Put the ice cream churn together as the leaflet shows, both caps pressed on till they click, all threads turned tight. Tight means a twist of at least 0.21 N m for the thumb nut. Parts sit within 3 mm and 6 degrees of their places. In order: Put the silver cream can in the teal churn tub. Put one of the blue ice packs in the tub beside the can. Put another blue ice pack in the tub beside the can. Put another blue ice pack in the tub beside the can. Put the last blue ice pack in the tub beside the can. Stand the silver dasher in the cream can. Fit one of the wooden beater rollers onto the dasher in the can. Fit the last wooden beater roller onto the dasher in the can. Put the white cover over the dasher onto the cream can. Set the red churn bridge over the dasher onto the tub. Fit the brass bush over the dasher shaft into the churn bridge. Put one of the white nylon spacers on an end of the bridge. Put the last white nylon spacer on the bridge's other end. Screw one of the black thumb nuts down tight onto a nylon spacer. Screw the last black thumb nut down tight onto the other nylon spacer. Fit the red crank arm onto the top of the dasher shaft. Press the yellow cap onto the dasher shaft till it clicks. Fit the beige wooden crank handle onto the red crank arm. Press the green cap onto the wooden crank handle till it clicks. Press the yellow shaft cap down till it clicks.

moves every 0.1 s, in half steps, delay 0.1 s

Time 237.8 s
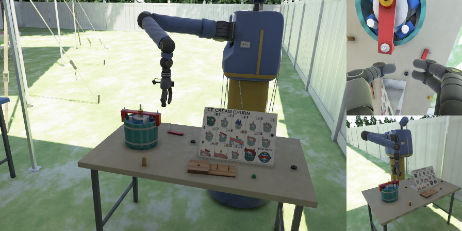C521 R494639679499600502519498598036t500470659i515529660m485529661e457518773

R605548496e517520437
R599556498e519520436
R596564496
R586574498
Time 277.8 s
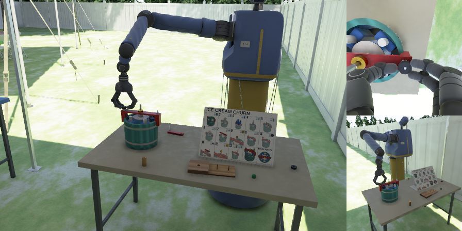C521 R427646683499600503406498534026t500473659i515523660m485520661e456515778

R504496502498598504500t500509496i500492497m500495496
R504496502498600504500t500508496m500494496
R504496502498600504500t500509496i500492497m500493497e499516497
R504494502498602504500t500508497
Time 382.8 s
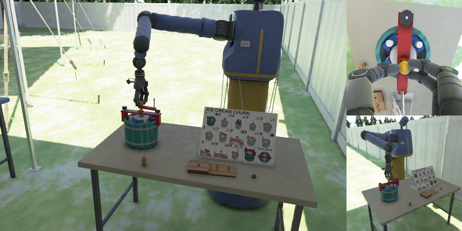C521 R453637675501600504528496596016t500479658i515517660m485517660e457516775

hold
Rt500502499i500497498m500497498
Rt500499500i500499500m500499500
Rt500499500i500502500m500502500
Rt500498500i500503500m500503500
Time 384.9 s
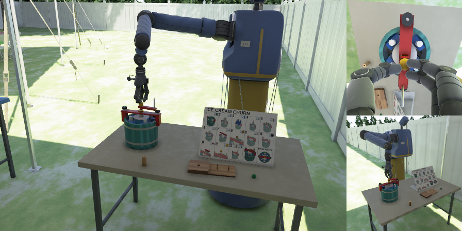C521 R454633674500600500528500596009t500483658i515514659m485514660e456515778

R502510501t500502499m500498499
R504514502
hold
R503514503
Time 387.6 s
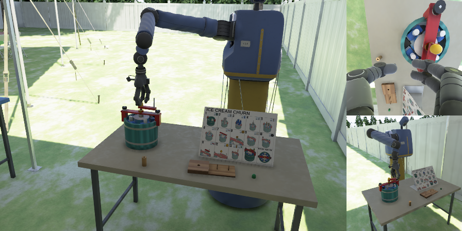C521 R458629647501600502528498596031t500472658i515526660m485526660e466511751

R518530405499500502500e560526389
R517538407e565536387
R517546411500500500500e568546395
R514558419
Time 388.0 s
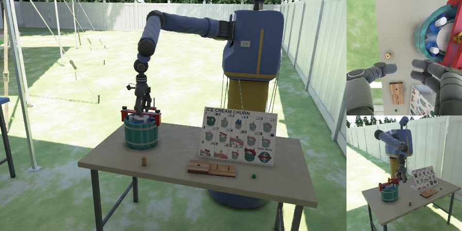C521 R461636627501600503528497596031t500472658i515526660m485526660e478516729

R513568427499500502500
R511576439
R509584449
R506590461499500502500
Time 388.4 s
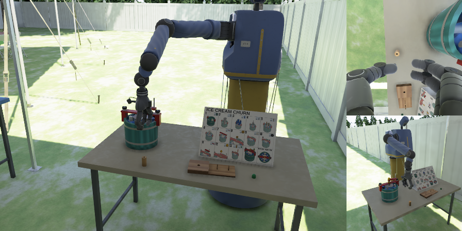C521 R463650610501600504528496596031t500472658i515526660m485526660e492528709

R506596472
R505598483
R503594493
R500574500
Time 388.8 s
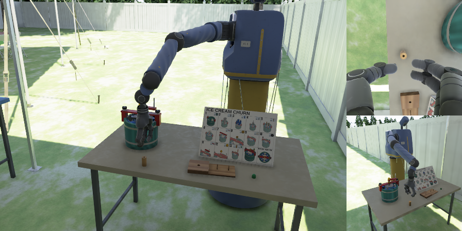C521 R464671603502600504528495596031t500472658i515526660m485526660e507547696

R502552505
R502524505
R503508508
hold
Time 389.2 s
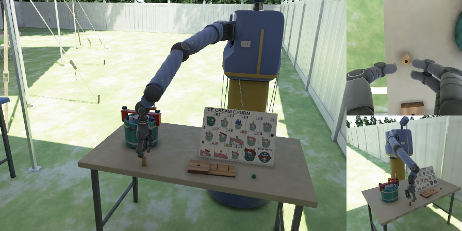C521 R464683602501600504528496596031t500472658i515526660m485526660e514559693

hold
hold
R504512511
R502528514
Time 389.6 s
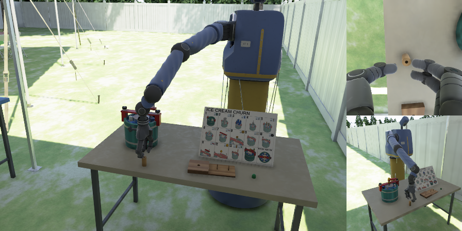C521 R464684602501600504528496596031t500472658i515526660m485526660e514559693

R503538512
R502534510500502500500
R505530509
R506520507
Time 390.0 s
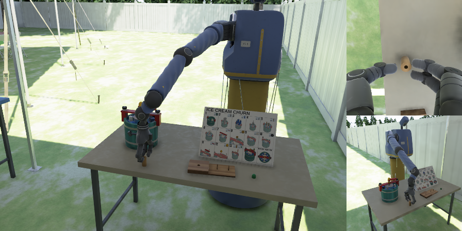C521 R464691603501600504528496596031t500472658i515526660m485526660e519567692

R505508509
hold
hold
R505494509t500505500i500496500m500496500
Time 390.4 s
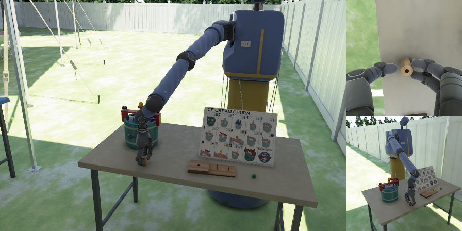C521 R464695603501600504529496596031t500472658i515526660m485526660e523572691

Rt500506500i500495500m500495500
Ri500495500m500495500
Rt500503500i500495500m500495500
Rt500502500i500495500m500495500
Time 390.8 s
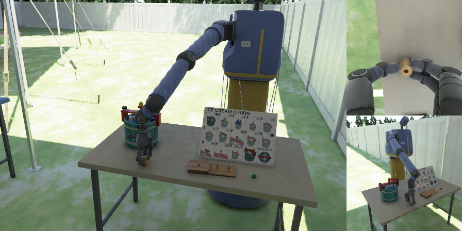C521 R464695603501600504529496596022t500478658i515522660m485522660e522572691

Rt500502500i500495500m500495500
Rt500498500i500500499m500495500
Rt500501499i500498499m500499499
Rt500506496i500495497m500497497
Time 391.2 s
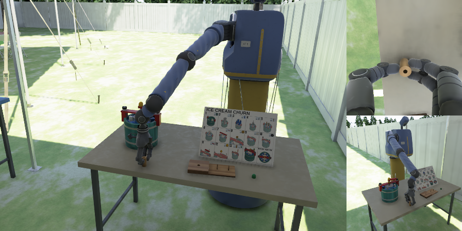C521 R464695603501600504529496596017t500478659i515518661m485517660e522571691

Rt500511494i500491496m500495496
Rt500510495m500493497
Rt500511496i500490496m500492497
hold
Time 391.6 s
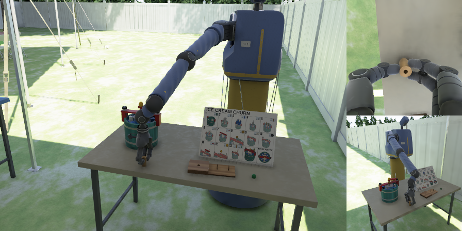C521 R464695603501600504529496596014t500480657i515517660m485516659e522572691

Rt500510495m500491496
hold
R505490509
R505468509
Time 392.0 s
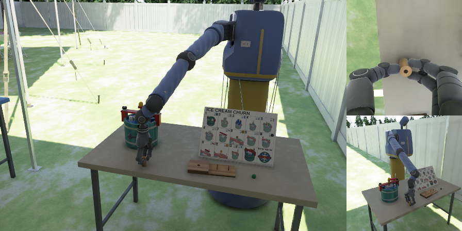C521 R464695603501600504529496596013t500481658i515517660m485516660e522572691

R506440511
R506410516
R507392523
R508384532
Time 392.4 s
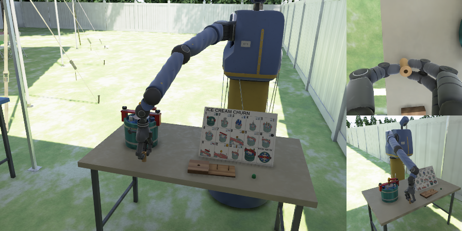C521 R464685603500600503529497596013t500481658i515517660m485516660e512559695

R510388537
R510394542
R512396547
R514398557
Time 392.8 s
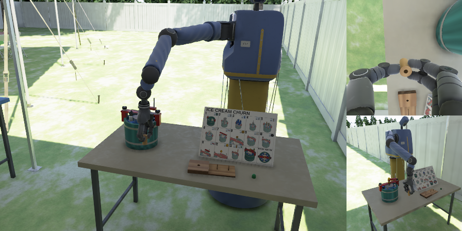C521 R465661609500600503529497596013t500481658i515517660m485516660e493537708

R516404564
R514408572
R515414576e456450566
R517418580e459452567
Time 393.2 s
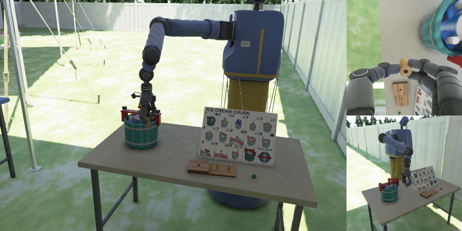C521 R468641621500600502529498596013t500481658i515517660m485516660e480523724

R519422585
R521428590
R521430592
R521432592
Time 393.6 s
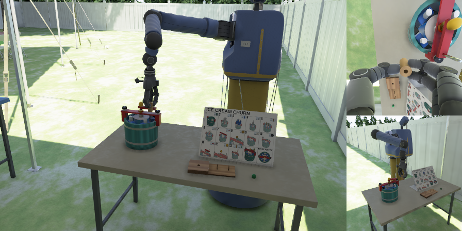C521 R471625638500600502529498596013t500481658i515517660m485516660e469513743

R520436594e471478575
R522444595e475482572
R521454592505498498500e480476570
R516486568e489480545
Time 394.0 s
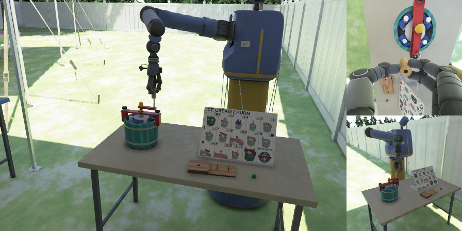C521 R475611657500600502529498596013t500481658i515517660m485516660e462508762

R511514540e498482519
R506522516e503488497
Re504488495
R503500503e504488495
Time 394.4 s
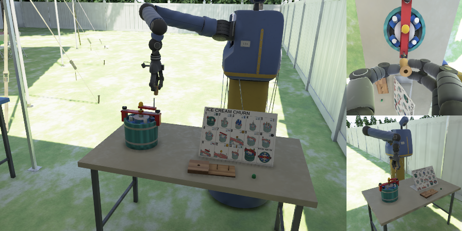C521 R477612667501600504528496596013t500481658i515517660m485516660e461503768

Re505484498
hold
hold
hold
